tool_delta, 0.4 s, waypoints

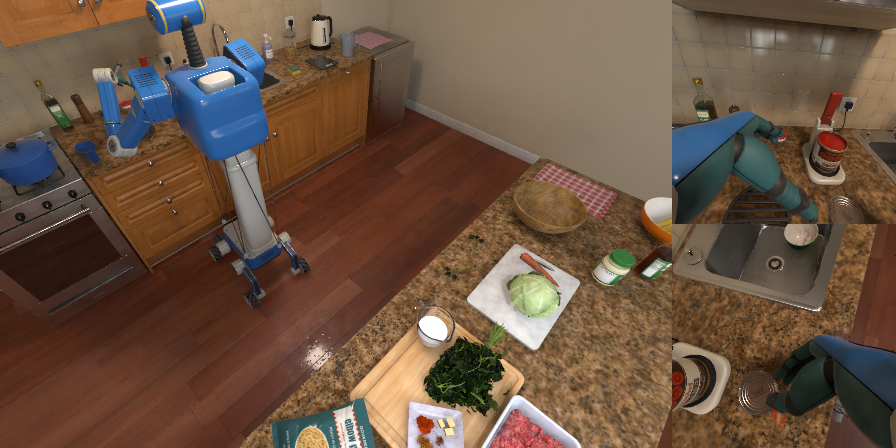R -875 969 1907, -79 61 -7, 53 73 43, 24, tips 15 27 125, 21 66 126, 4 67 125. L -1087 821 1739, 35 71 62, 87 0 -49, 96, tips 15 12 123, 21 -106 124, 4 -106 125. Base. Camera 1099, 0 74 68, 100 0 0

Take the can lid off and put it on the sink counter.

done
